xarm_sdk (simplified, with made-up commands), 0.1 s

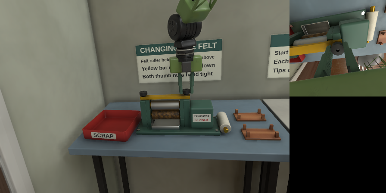R 917 65 141, 0 0 -100, -43 -90 0, 28. Base. Camera 246 452 411, 90 -30 -33, -34 -93 -9
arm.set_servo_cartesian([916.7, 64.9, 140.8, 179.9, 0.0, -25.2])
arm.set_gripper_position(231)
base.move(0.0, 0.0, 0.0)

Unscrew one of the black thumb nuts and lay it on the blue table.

arm.set_servo_cartesian([918.1, 64.7, 141.7, 179.9, 0.0, -11.0])
arm.set_gripper_position(347)
base.move(0.1, 0.0, 0.0)
